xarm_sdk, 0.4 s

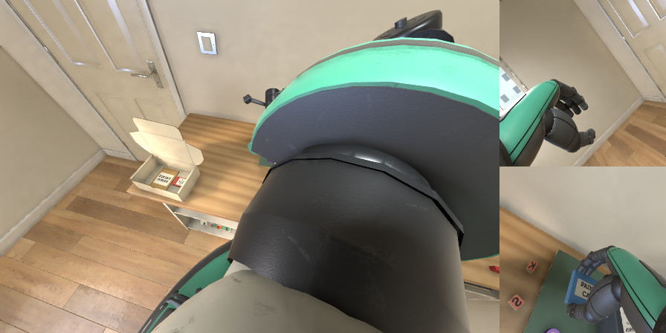R 283 -652 957, 0 -3 -100, 17 -99 2, 53, tips 15 10 124, 25 77 126, 7 80 125, -10 43 56, -22 41 51. L 518 255 1018, 64 -10 -76, -75 12 -65, 34, tips 15 -22 124, 21 -71 125, 4 -72 125, -12 -72 122, -27 -74 109. Base. Head -58 52. Camera 44 -64 1459, 32 -52 -79, -85 -53 1
right.set_servo_cartesian([283.1, -652.1, 957.1, 178.6, 0.5, 9.5])
right.set_gripper_position(470)
right.move_thumb(14.9, 10.1, 124.2)
right.move_index(24.5, 76.6, 125.7)
right.move_middle(6.8, 79.7, 125.0)
right.move_ring(-10.5, 43.0, 55.7)
right.move_little(-21.9, 41.4, 50.8)
left.set_servo_cartesian([518.4, 254.7, 1017.6, -139.7, 0.0, -99.0])
left.set_gripper_position(302)
left.move_thumb(14.7, -22.4, 124.1)
left.move_index(20.8, -71.2, 125.2)
left.move_middle(3.8, -71.6, 124.8)
left.move_ring(-12.5, -71.8, 121.5)
left.move_little(-27.4, -73.9, 108.9)
base.move(0.0, 0.0, 0.0)
head.move(-58.0, 52.0)

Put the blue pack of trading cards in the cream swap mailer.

right.set_servo_cartesian([305.4, -554.9, 985.8, 179.6, 0.4, 23.8])
right.set_gripper_position(340)
right.move_thumb(17.4, 34.1, 121.1)
right.move_index(22.8, 61.3, 122.8)
right.move_middle(6.1, 71.6, 122.7)
right.move_ring(-10.7, 43.4, 55.4)
right.move_little(-21.5, 41.4, 50.8)
left.set_servo_cartesian([518.4, 254.8, 1017.8, -139.7, 0.0, -99.0])
left.set_gripper_position(304)
left.move_thumb(13.8, -22.3, 124.1)
left.move_little(-28.0, -73.8, 108.9)
base.move(0.0, 0.1, 0.0)
